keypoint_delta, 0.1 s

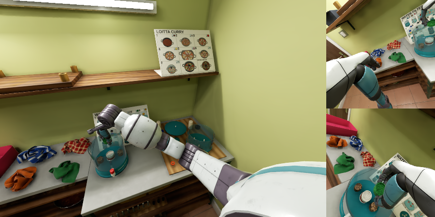R -343 537 525, 1 100 0, -72 1 69, 42, tips 22 25 153, 33 88 155, 9 88 155. L -588 476 132, 0 100 0, 55 0 -84, 119, tips 21 13 152, 30 -130 154, 6 -130 154. Base. Head -33 31. Camera 761, 0 52 86, 100 0 0

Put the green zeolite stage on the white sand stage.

R491528498485501511505499489t501511498i499496499m500493498 L501500500499499500499499500 B500500500
